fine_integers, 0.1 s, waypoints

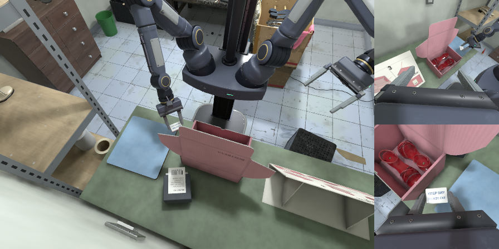R 458 -139 139, 35 36 -87, 71 -70 0, 56. L 351 363 420, 54 -58 -61, -69 -72 7, 110. Base. Camera 880 119 933, -47 -22 -85, -35 94 -5
45836,-13874,13896,-26363,-10984,-7022,5600,35131,36310,42021,23529,-8996,11093,11000,0,0,0

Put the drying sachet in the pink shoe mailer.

46166,-11353,14467,-25588,-12244,-6814,5373,35129,36306,42020,23530,-9009,11102,11000,4,8,1
